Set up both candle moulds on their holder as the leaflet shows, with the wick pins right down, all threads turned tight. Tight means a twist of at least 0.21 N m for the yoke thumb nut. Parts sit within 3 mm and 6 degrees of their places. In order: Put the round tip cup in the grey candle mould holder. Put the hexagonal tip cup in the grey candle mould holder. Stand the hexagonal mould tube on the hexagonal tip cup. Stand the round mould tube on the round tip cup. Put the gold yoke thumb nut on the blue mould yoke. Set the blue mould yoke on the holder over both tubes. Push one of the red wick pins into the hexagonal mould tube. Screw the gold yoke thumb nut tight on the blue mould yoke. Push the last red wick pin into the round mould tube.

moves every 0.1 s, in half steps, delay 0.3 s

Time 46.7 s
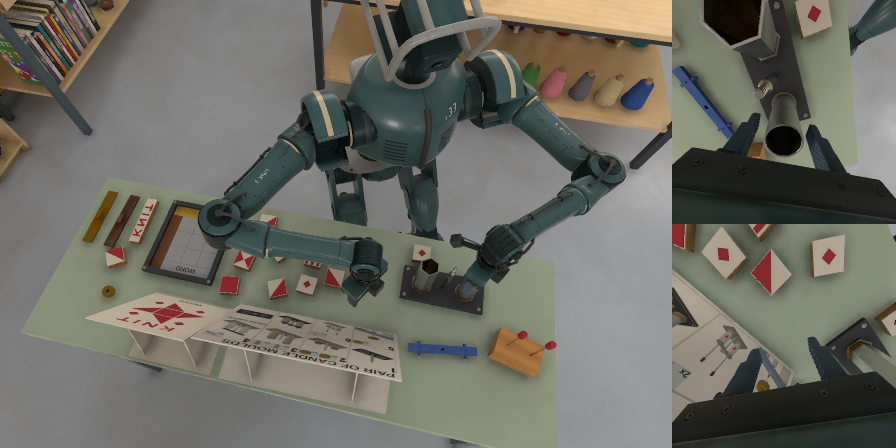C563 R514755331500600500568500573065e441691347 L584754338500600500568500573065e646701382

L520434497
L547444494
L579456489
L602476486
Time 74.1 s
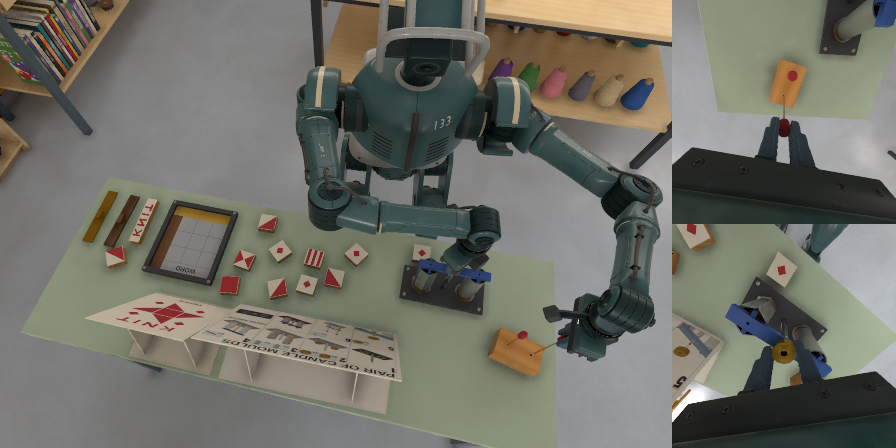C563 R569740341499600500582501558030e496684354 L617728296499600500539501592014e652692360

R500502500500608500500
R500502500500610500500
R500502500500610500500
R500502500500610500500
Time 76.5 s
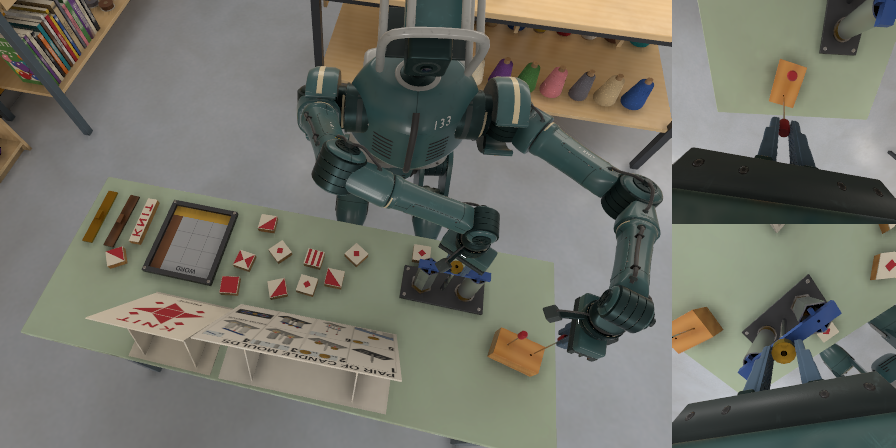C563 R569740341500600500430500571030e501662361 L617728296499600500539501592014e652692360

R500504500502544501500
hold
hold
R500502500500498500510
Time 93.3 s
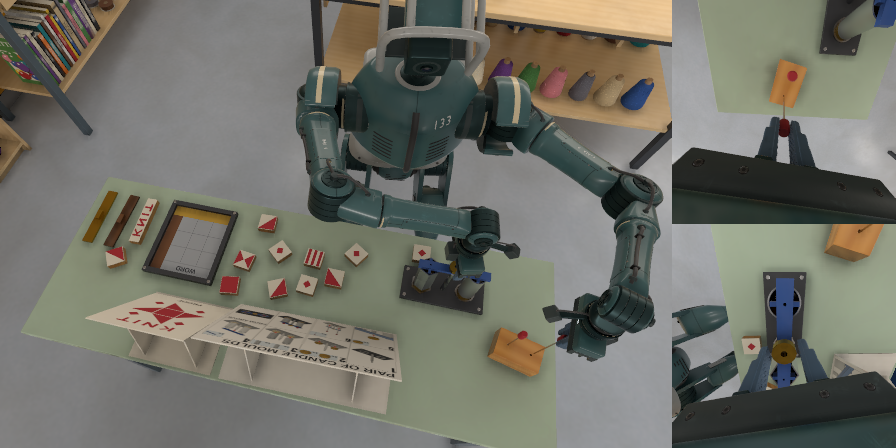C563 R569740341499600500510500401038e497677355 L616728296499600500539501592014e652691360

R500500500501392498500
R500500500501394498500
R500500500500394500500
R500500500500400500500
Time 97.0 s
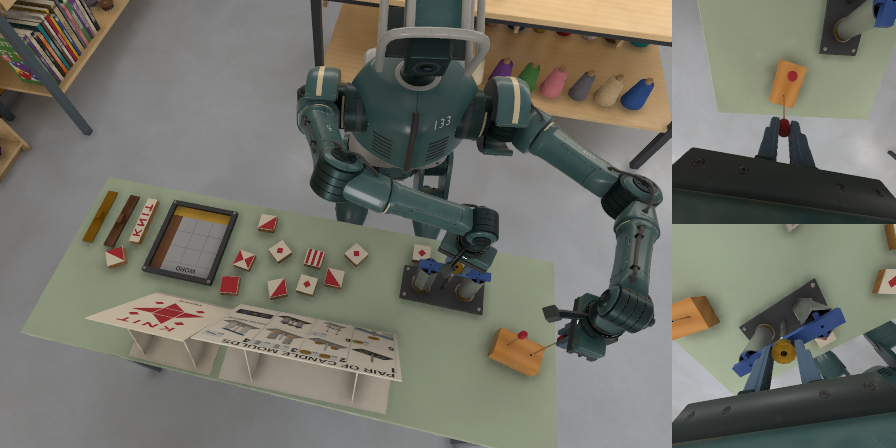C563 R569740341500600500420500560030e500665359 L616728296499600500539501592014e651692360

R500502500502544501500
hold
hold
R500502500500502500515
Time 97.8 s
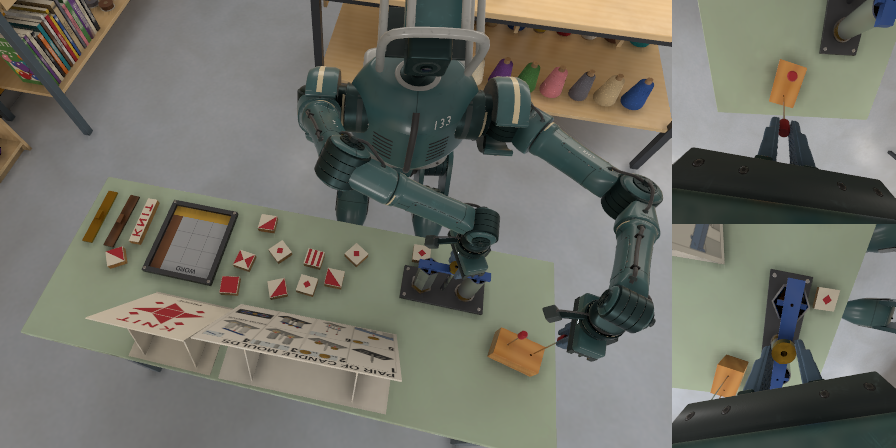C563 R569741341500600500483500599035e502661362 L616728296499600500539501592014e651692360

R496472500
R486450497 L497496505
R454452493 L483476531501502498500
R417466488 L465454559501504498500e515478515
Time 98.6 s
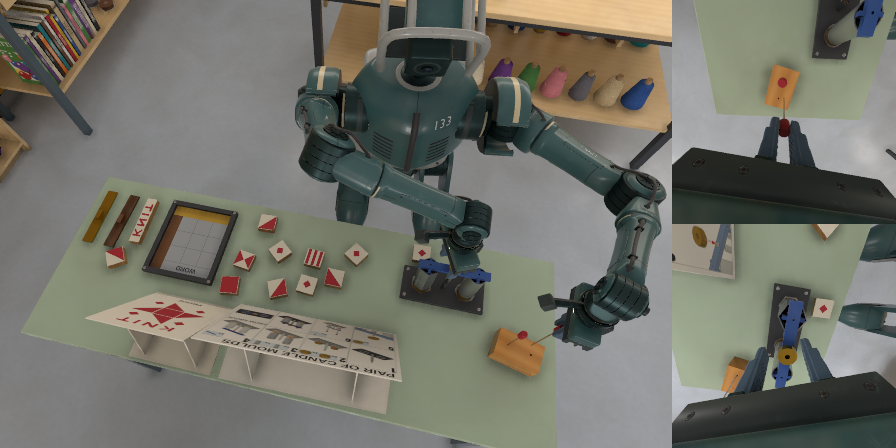C563 R560731339500600500484500599045e492655364 L613723302500600500540500592014e653690362

R394496485499500502500 L441442566503506499500e489442508
R394500485 L438442562502506501500e482444504
R394504485 L432448561502506501500e475444500
R394506485 L427454558501506498500e467450493
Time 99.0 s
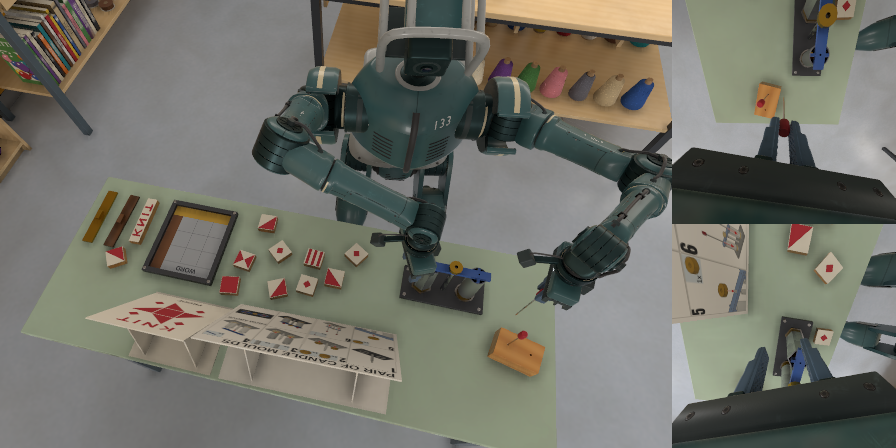C563 R537729336500600500484500599045e472653367 L602711317500600499543501590014e655679366

R394510485 L419464556501506498500e459460484
R396514486 L414474553502506501500e452466480
R396518486e436516538 L409486548502508501500
R404520488 L406492542500508500500
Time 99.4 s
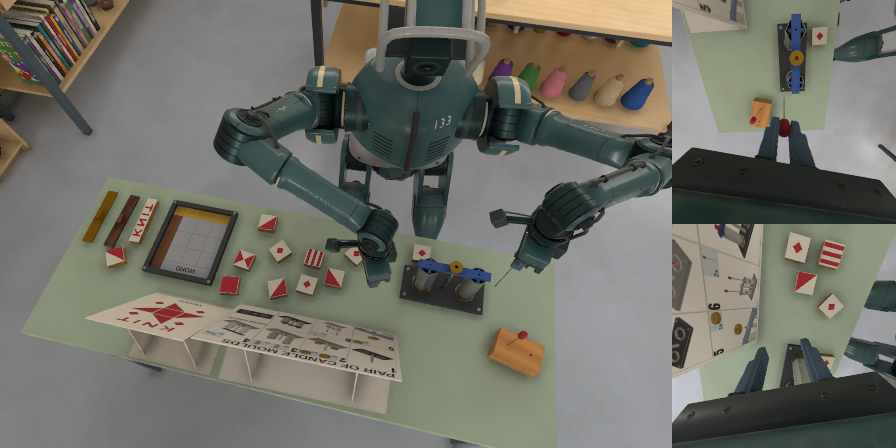C563 R515730333500600499484501599045e454654373 L588699330500600500547500588014e650667366

R440512492 L403498538500506500500
R480506496 L409502532502506501500
R499500497 L442518518501504503500
L478534506
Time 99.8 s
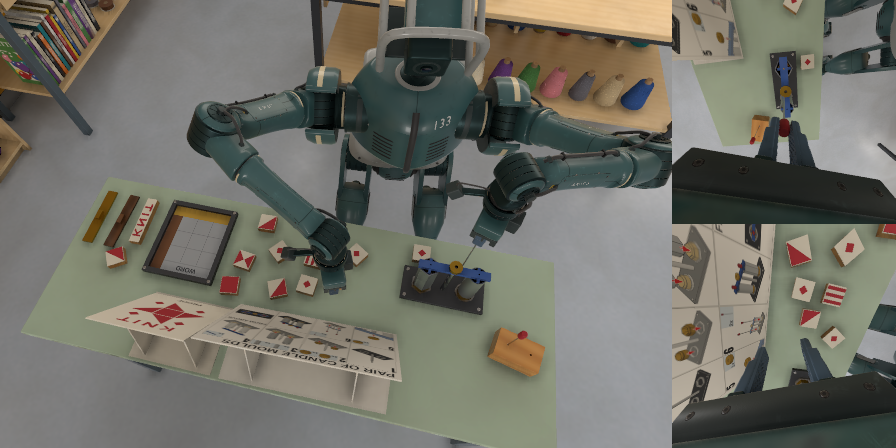C563 R493733331500600500484500599045e440658380 L568696340501600500552499586014e638660361

L500528500
L503510499
hold
hold
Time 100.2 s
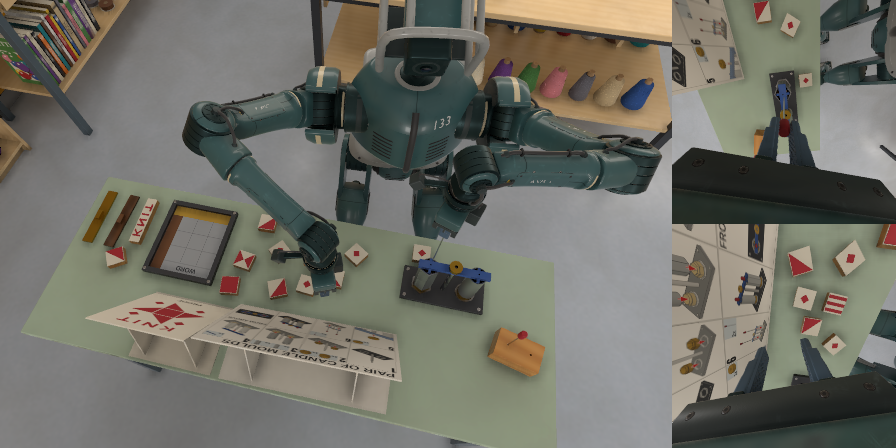C563 R490734330499600500484500599045e439659381 L555700345500600501554499584014e629659356

L499516497
L498530495
L497524496
hold
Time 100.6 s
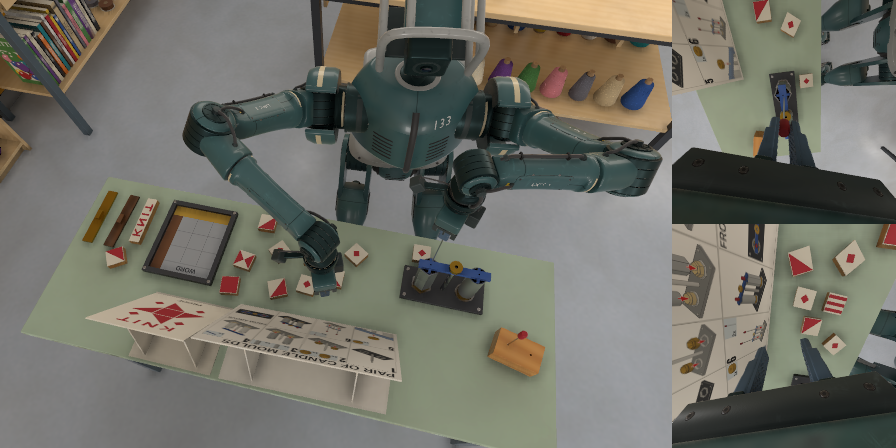C563 R490734330499600500484500599045e439659381 L556700345500600501554500584014e629659356

L500506500
L500510500
L500512500
L500512500
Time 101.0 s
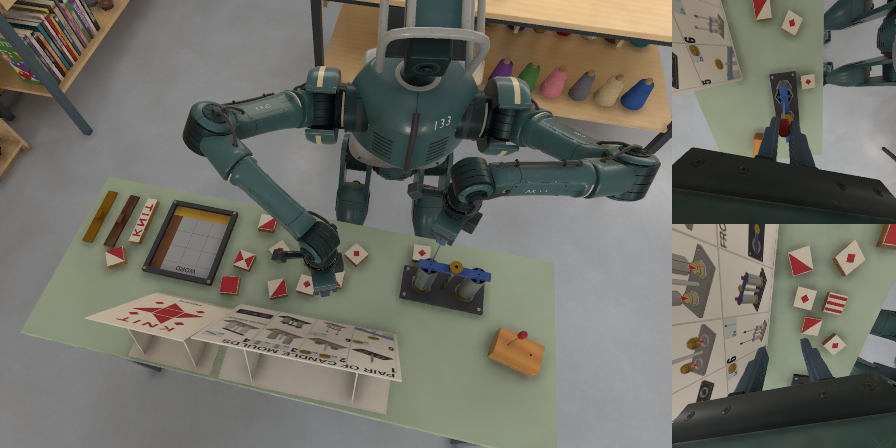C563 R490734330499600500484500599045e439659381 L555705344500600501554500584014e629661355

hold
hold
hold
L500536500
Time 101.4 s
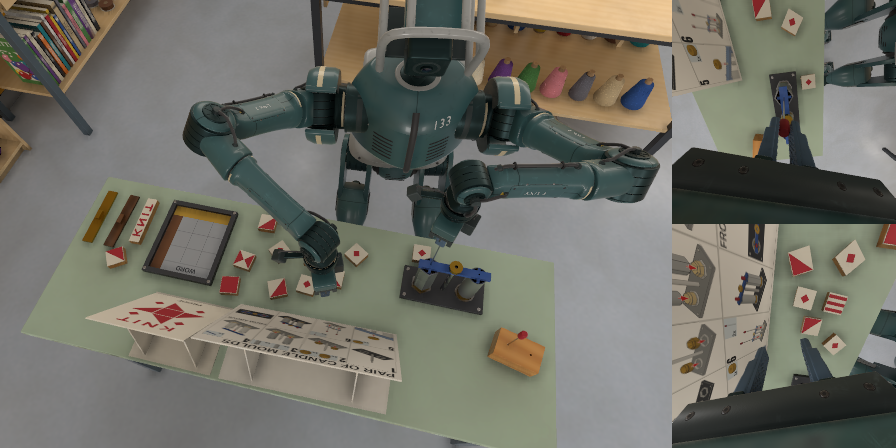C563 R490734330499600500484500599045e439659381 L555707344500600501554500584014e629662355

L500574500e506526490
L500592500e505532487
L500590500e505536487
L499588502e501538487
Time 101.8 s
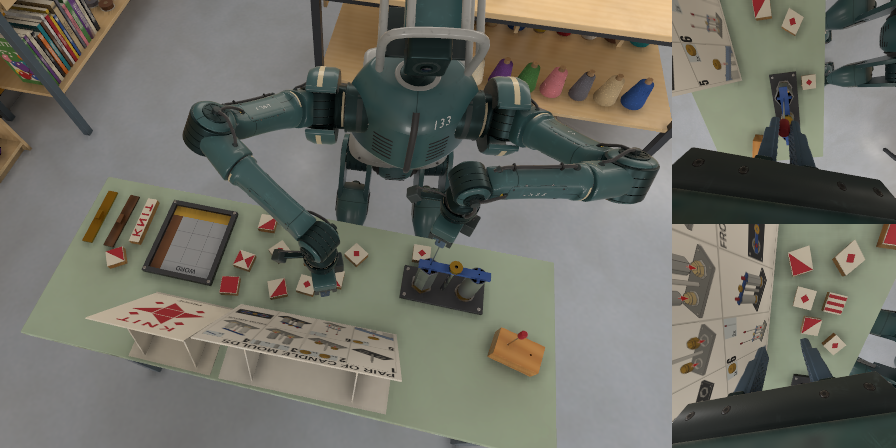C563 R490734330499600500484500599045e439659381 L555710344500600500554500584014e629663354

L499582502
L500560500
L500536500
L500522500
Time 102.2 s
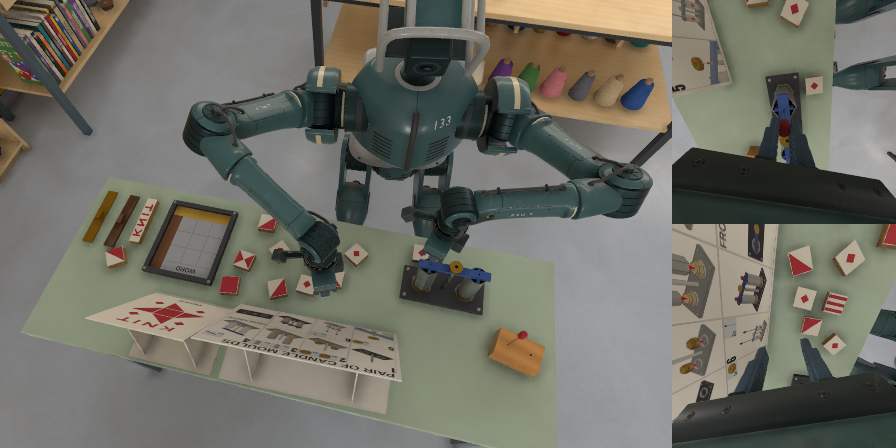C563 R490734330499600500484500599045e439659381 L555729344500600501554499584014e630671352

L500520500
L500514500
hold
hold
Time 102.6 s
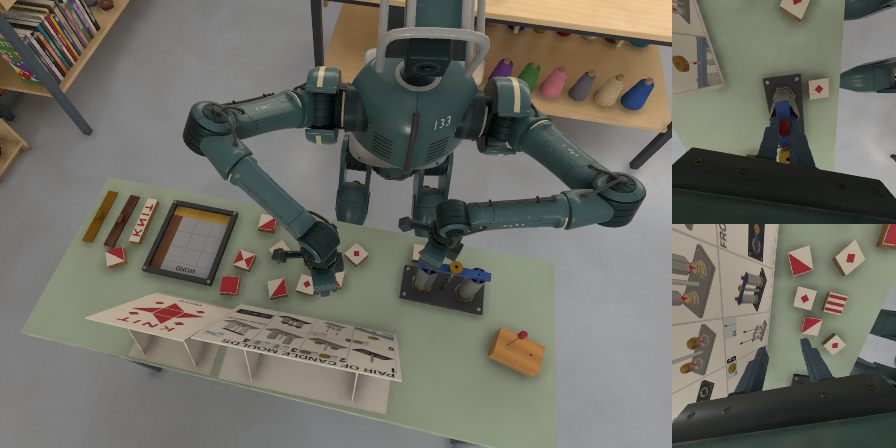C563 R490734330499600500484500599045e439659381 L555739345500600501554499584014e630675350

L499502502500500500521
hold
hold
hold
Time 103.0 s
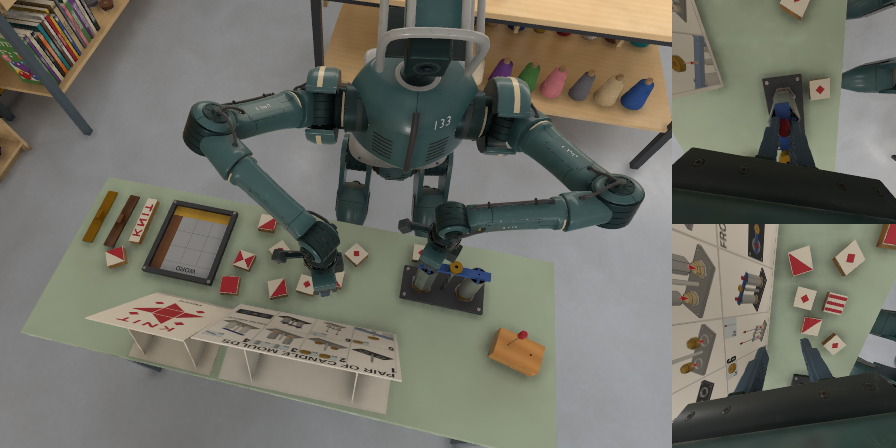C563 R490734330499600500484500599045e439659381 L555741345500600500554500584014e630676350

hold
hold
L501484498
L501458498
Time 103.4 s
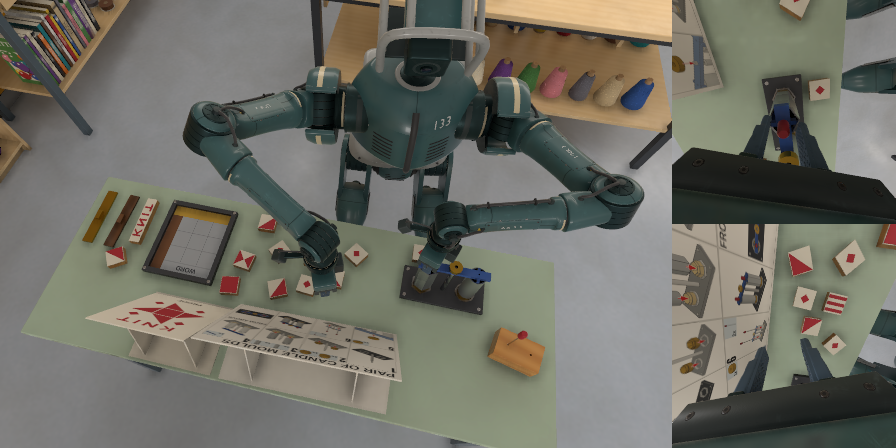C563 R490734330499600500484500599045e439659381 L555741345500600500554500584035e630676350

L510446490
L532450472
L553460449
L569472438e549496527
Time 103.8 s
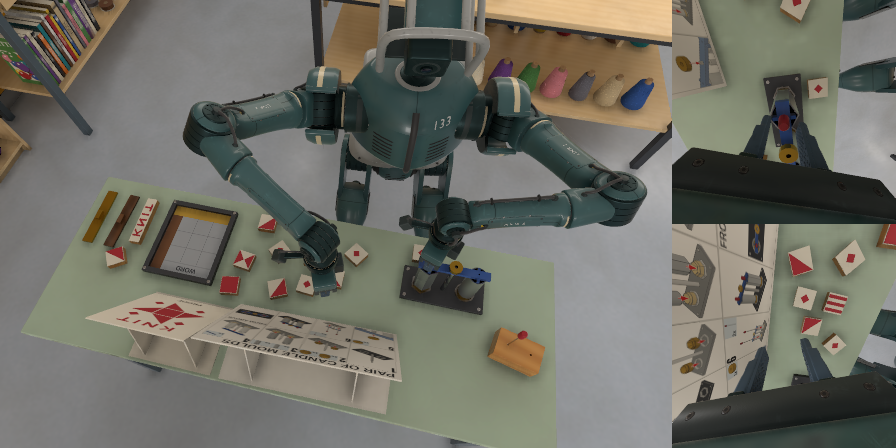C563 R490734330499600500484500599045e439659381 L556735344500600500554500584035e630674350

L575482432e547502526
L576488428
L576496428
L578500429
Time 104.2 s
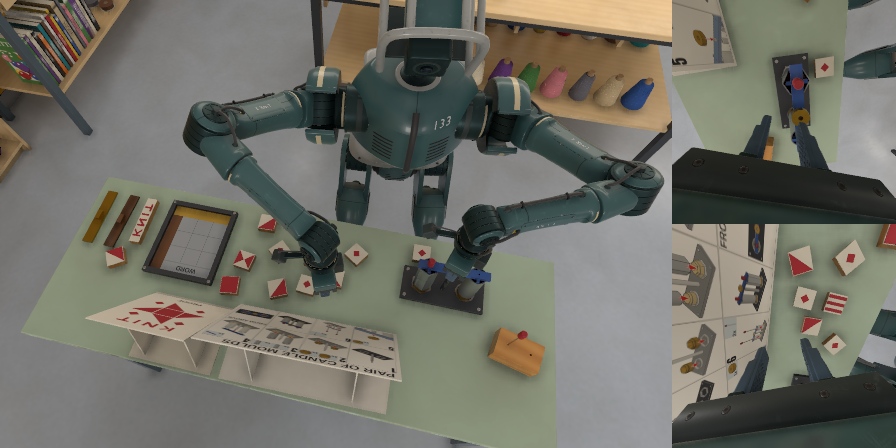C563 R490734330499600500484500599045e439659381 L567728333500600500554500584035e638673355

L578504429
L576510428
L575518430
L575522430e510512506
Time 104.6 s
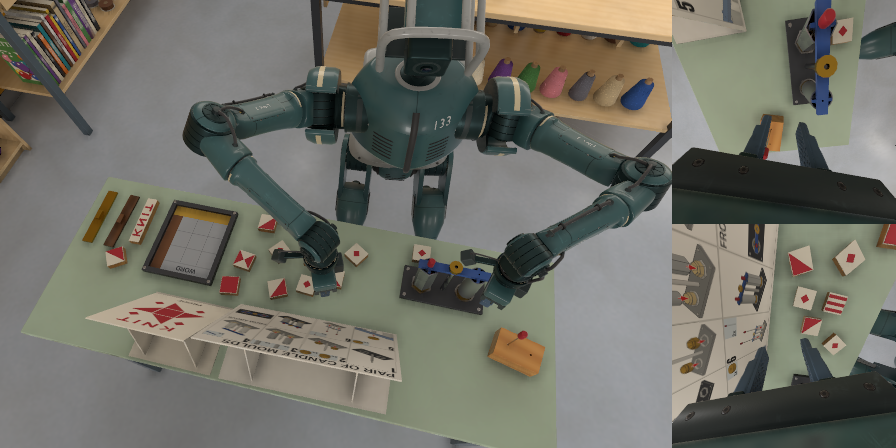C563 R490734330499600500484500599045e439659381 L584727318500600501554500584035e646676359

L558520445
L528510474
L506502494498500499500
hold
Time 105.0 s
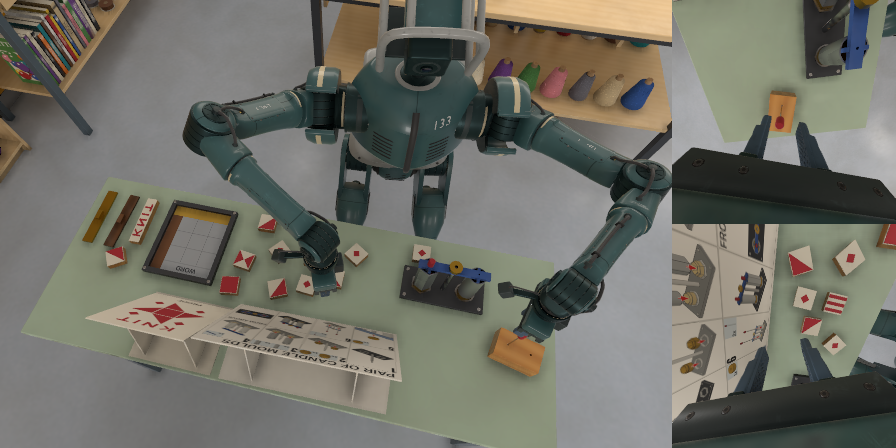C563 R490734330499600500484500599045e439659381 L600731303500600501554500584035e649679360

hold
L499520502499500497500
L502538501501500494500
L502542501
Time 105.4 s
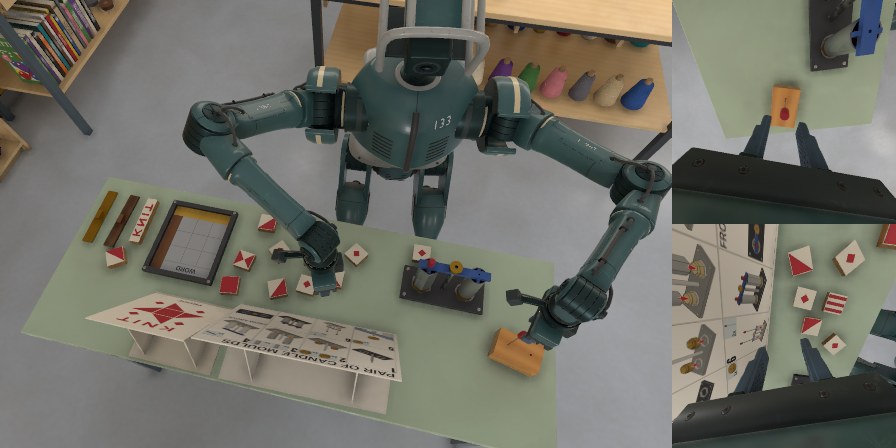C563 R490734330499600500484500599045e439659381 L602731301500600500554500584035e649680360

L501534498
L500532500
L500528500
L500518500
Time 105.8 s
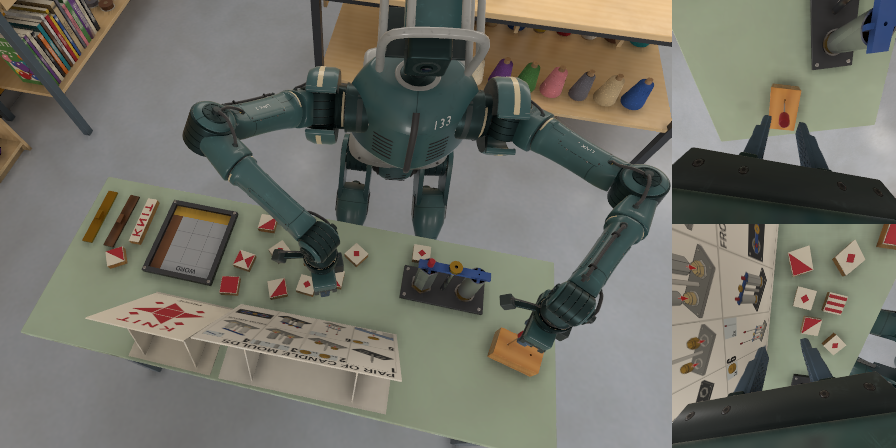C563 R490734330499600500484500599045e439659381 L602738302503600500554498584035e649682359

hold
hold
L498500499500500500465
hold
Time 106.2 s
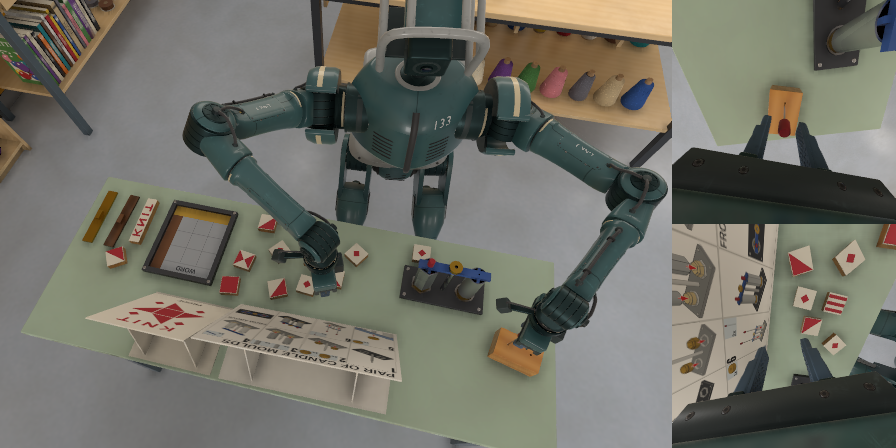C563 R490734330499600500484500599045e439659381 L602743302503600500554498584035e649684359

hold
hold
hold
hold
L500494500
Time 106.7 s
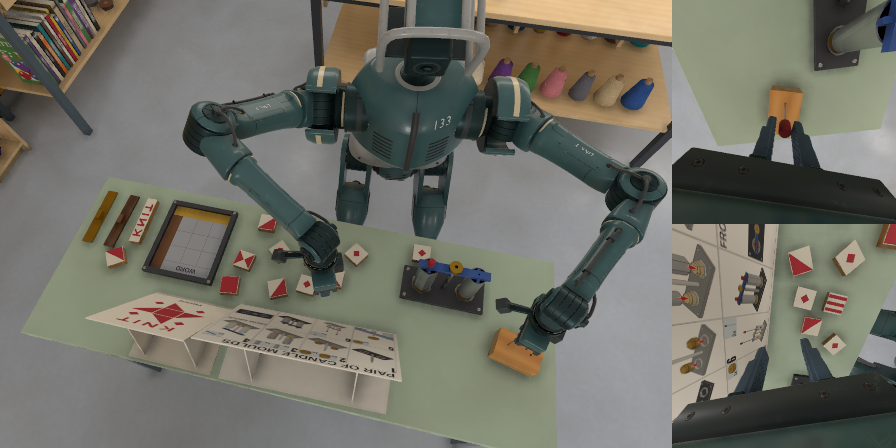C563 R490734330499600500484500599045e439659381 L602743301503600500554498584018e649684359

L500470500
L497444501e496472503
L497430501
L498434499
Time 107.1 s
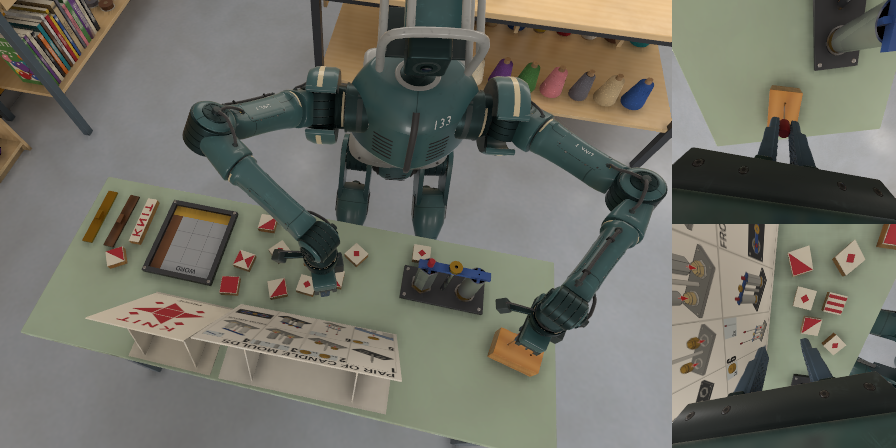C563 R490734330499600500484500599045e439659381 L602743302503600501554498584015e649684359

L498460499
L500486500
L500498500
hold
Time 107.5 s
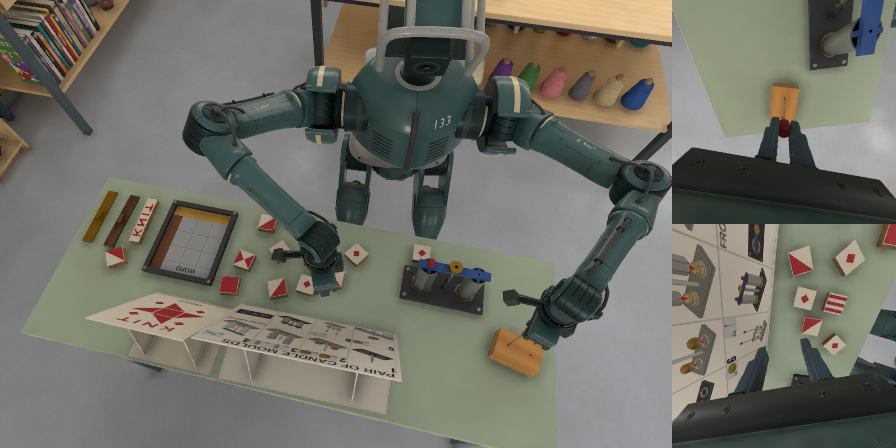C563 R490734330499600500484500599045e439659381 L602730301503600500554498584015e648679359

L498496503
L488470525500494500500
L477442546500486500500
L472428560500484500500
